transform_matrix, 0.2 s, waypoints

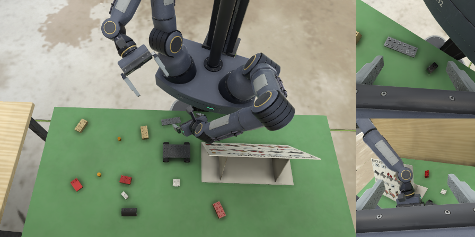R 317 -151 438, 48 81 -34, 79 -57 -25, 110. L 257 -26 114, -44 -48 -76, -75 66 3, 110. Base. Camera 769 94 1214, -42 -13 -90, -36 93 3
right matrix: 0.391 0.787 0.476 0.317 0.150 -0.565 0.811 -0.151 0.908 -0.246 -0.339 0.438; gripper: 0.110
left matrix: -0.489 -0.751 -0.444 0.257 -0.581 0.660 -0.476 -0.026 0.650 0.025 -0.760 0.114; gripper: 0.110
base: 0.000 0.000 0.000

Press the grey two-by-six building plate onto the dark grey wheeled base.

right matrix: 0.390 0.788 0.476 0.317 0.149 -0.564 0.812 -0.151 0.909 -0.246 -0.338 0.438
left matrix: -0.601 -0.646 -0.471 0.249 -0.518 0.764 -0.385 -0.066 0.609 0.012 -0.793 0.083
